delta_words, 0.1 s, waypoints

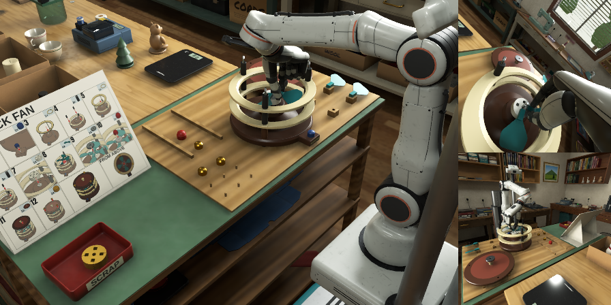R 129 750 1233, 6 100 2, 53 -5 85, 0, tips 18 51 176, 24 82 177, 9 64 90, -14 60 80, -31 59 73. Base. Camera 883, -2 62 78, 100 3 0

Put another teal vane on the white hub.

R left 6 down 1 near 6 tipnear 1 cw 20 close 1t501506499i501495498m500500500r499500500l501500500 B500500500
